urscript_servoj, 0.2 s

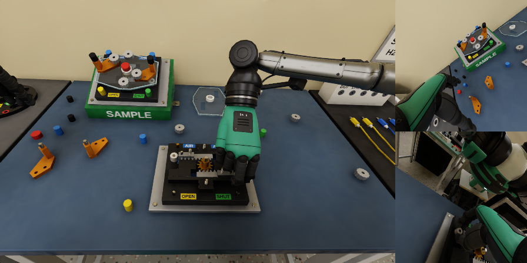R joints 110 55 -101 106 133 -99 -108, 371 -184 49, -9 2 -100, -94 34 9, 9, tips 13 34 124, 23 58 125, 6 59 125, -10 43 56, -22 42 51. L joints 71 58 -36 124 65 -94 40, 496 205 154, 0 0 -100, -99 17 0, 96, tips 15 12 123, 21 -106 124, 4 -106 125, -13 -107 122, -28 -104 102. Torso joints 181. Base. Head -16 32. Camera 175 -24 380, 69 -23 -69, -26 -96 6
servoj([1.9138, 0.9566, -1.7600, 1.8451, 2.3162, -1.7305, -1.8878]) # right
rq_move(231) # right
set_thumb([0.013, 0.034, 0.124]) # right
set_index([0.023, 0.058, 0.125]) # right
set_middle([0.006, 0.059, 0.125]) # right
set_ring([-0.010, 0.043, 0.056]) # right
set_little([-0.022, 0.042, 0.051]) # right
servoj([1.2419, 1.0209, -0.6218, 2.1660, 1.1304, -1.6469, 0.7038]) # left
rq_move(0) # left
set_thumb([0.015, 0.012, 0.123]) # left
set_index([0.021, -0.106, 0.124]) # left
set_middle([0.004, -0.106, 0.125]) # left
set_ring([-0.013, -0.107, 0.122]) # left
set_little([-0.028, -0.104, 0.102]) # left
set_torso([0.181])
set_base([0.000, 0.000, 0.0000])
set_head([-0.2728, 0.5575])

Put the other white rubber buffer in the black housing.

servoj([1.9085, 0.9555, -1.7623, 1.8442, 2.3120, -1.7252, -1.8893]) # right
rq_move(255) # right
set_thumb([0.016, 0.046, 0.120]) # right
set_index([0.022, 0.051, 0.122]) # right
set_middle([0.006, 0.053, 0.122]) # right
set_ring([-0.011, 0.042, 0.056]) # right
servoj([1.2425, 1.0205, -0.6217, 2.1651, 1.1306, -1.6472, 0.7032]) # left
set_head([-0.2755, 0.5563])
